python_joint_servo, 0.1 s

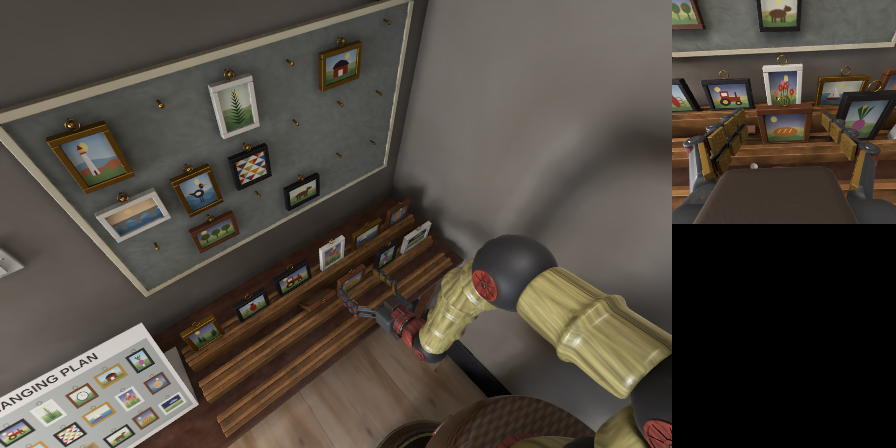R joints 14 14 84 81 -13 -74 0, 603 -80 131, 96 -2 -27, -2 -100 0, 116. Torso joints 244. Base. Camera 257 293 1037, 49 -39 -78, -62 -79 1
arm.servo_j([0.245, 0.242, 1.473, 1.422, -0.227, -1.299, 0.000])
arm.gripper.move(0.116)
torso.move(0.244)
base.move(0.000, 0.000, 0.000)

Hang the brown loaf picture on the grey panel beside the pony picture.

arm.servo_j([0.235, 0.309, 1.460, 1.350, -0.218, -1.281, 0.004])
